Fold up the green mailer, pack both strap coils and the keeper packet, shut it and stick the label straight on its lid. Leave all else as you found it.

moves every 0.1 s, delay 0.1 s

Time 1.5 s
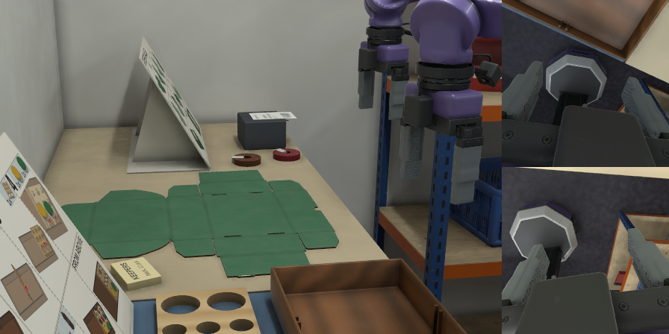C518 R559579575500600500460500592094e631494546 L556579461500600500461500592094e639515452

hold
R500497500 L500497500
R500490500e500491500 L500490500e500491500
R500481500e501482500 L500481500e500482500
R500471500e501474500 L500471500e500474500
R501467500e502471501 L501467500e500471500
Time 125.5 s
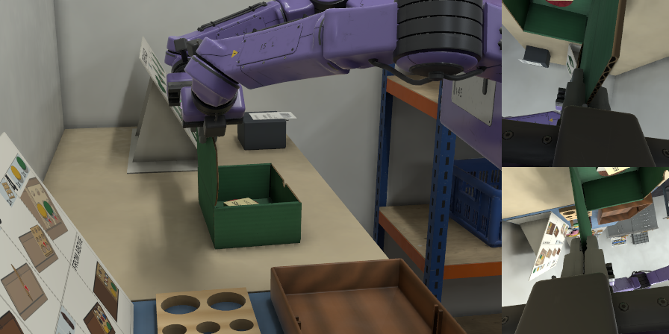C518 R471586572518553417598497520005e540532635 L478580535487564576402503481007e547525440

hold
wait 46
L501499497500499500519
L502496489
L504487470
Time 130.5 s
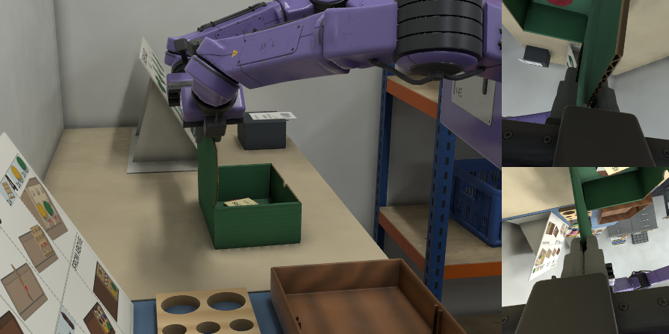C518 R471586572518553417598497520005e540532635 L478580535487564576402503481026e547525440

L507477451500500500500
L507471436e531497462
L504474430e531501464
L497488438e522508473
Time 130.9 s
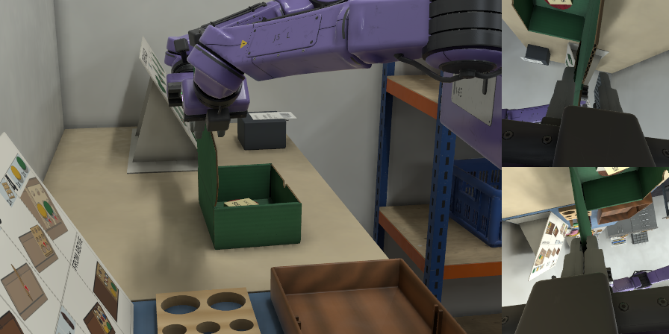C518 R471586572518553417598497520005e540532635 L480574520486564576402502480026e553523432

L491506452500501500474
L492525475
L497537495
L506534508
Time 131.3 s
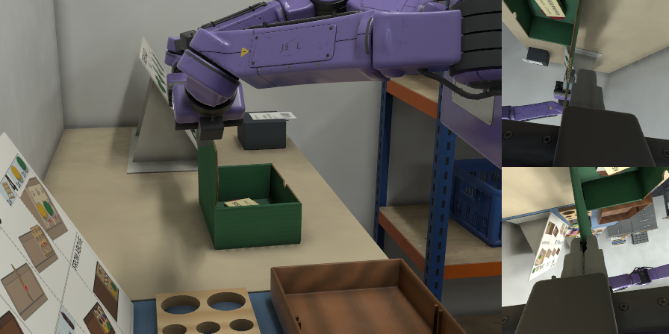C518 R471586572518553417598497520005e540532635 L478575506487564576402503481000e558526426

L512524513
L518512513
L522505513
L524501516
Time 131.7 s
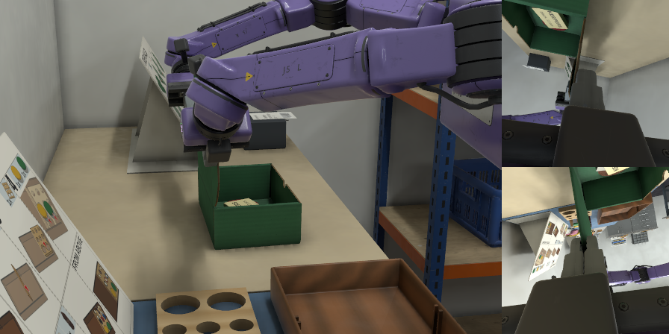C518 R471586572518553417598497520005e540532635 L481583510487564576402502481000e558529425

R500500500500501500490 L525499521e505495497
L521499527e500494502
L517499532e495494507
L511499534e490493512
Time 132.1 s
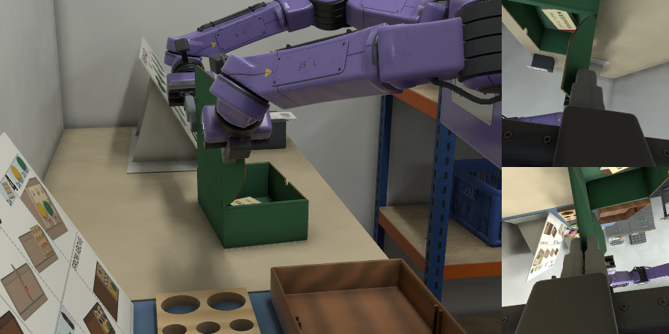C518 R471586572519553417598498521006e540532635 L488583516487564575402502481000e560527424

R501500498500502502500 L507500532e489494513
R508501500498502510500 L511504524500500501500e494496507
R516502502496502520500 L519508516500500502500
R524504504495501528500 L526513510
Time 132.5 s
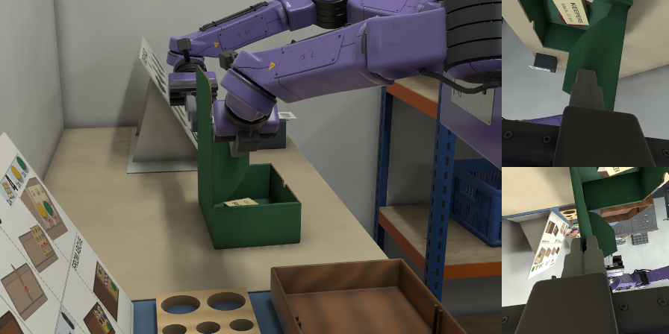C518 R472586572515553417598502519005e541532636 L491583525487564575402502481000e557525427

R527507505494500533500e542503550 L530518508
R527509504493500535500 L529522507
R526512504493500536500 L527526507
R525515504493500536500 L524529506
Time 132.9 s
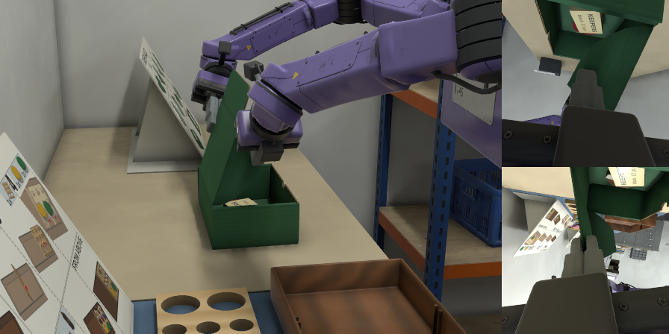C518 R480587574497550413591537518005e552531651 L500589527485564575402500481000e559525426

R524518504493500536500 L522531505
R523520504493499536500 L519533504
R520521504493499534500 L516532503
R515516503495499525500 L511524502
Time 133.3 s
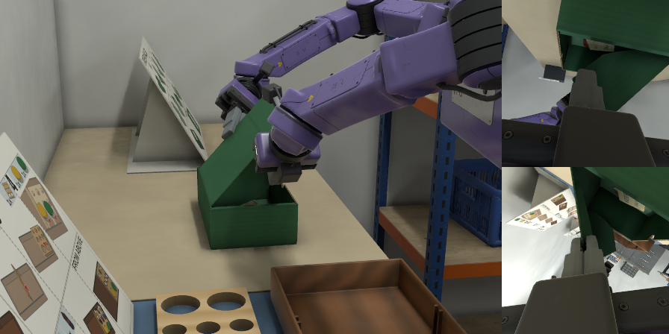C518 R487592575479538410569571514005e565539662 L507598528486564575402501481000e559526425

R509510502 L506514501
hold
R502502500499500501500
hold
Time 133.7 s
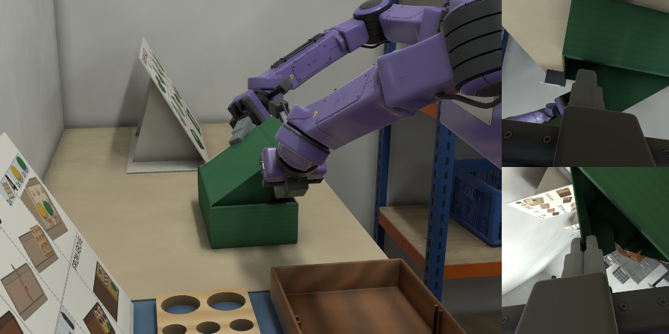C518 R490595576473531409556582512005e570544665 L509603529486564575402501481000e558528425

hold
L505478488496505504500e515489490
L511454477491512509500e529477483
L513431478483523517500e531460490
L513421491475532524500e521450506
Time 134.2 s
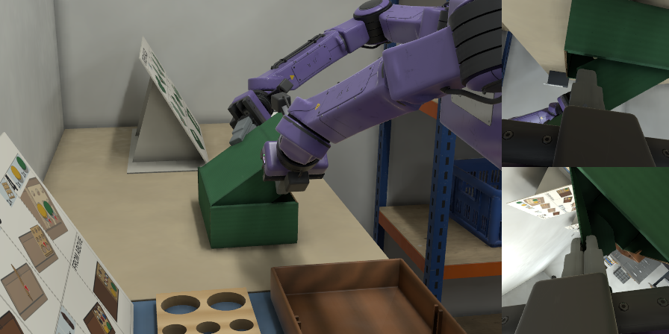C518 R490595576473531409556582511005e571544665 L510598526487566574401497485000e561525423

L507426515470539528500
L501438538466542531500
L495462560466543531500e469446580
L491485575466543532500e464456599
